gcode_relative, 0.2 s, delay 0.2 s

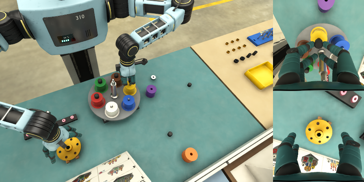R 491 -200 87, 0 0 -100, -43 90 0, 112, tips 18 -66 131, 19 66 131, -19 66 131, -19 -66 131. L 337 151 144, 0 1 -100, 99 -17 -1, 17, tips 19 16 131, 19 -16 131, -19 -9 128, -19 9 128. Base. Camera 751 -51 783, -45 29 -84, 44 89 7

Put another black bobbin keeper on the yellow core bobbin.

T1 G91 G1 X0.0 Y0.0 Z0.0 A0.0 B0.0 C0.0 S111.4
T2 G91 G1 X0.4 Y0.1 Z-7.4 A0.0 B0.0 C0.0 S2.1
